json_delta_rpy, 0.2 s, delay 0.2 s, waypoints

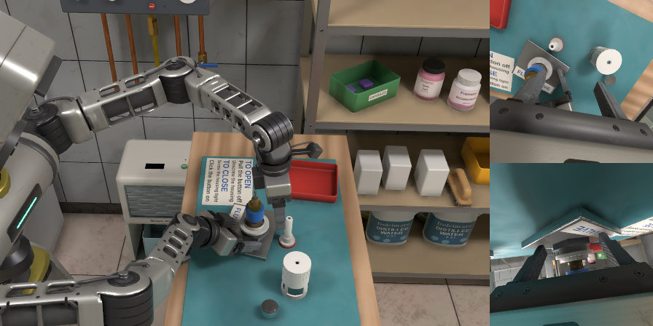R 455 247 38, 51 60 -62, -76 65 0, 88. L 536 202 187, 9 3 -100, 25 -97 0, 81. Base. Camera 584 -580 1018, -11 73 -67, 99 16 1

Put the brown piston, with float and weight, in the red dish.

{"right": {"position": {"x": -1.7, "y": -3.1, "z": -25.6}, "rotation": {"roll": -2.6, "pitch": 2.1, "yaw": -0.5}}, "left": {"position": {"x": -47.7, "y": 67.9, "z": 2.3}, "rotation": {"roll": 0.5, "pitch": -2.6, "yaw": 0.0}}}
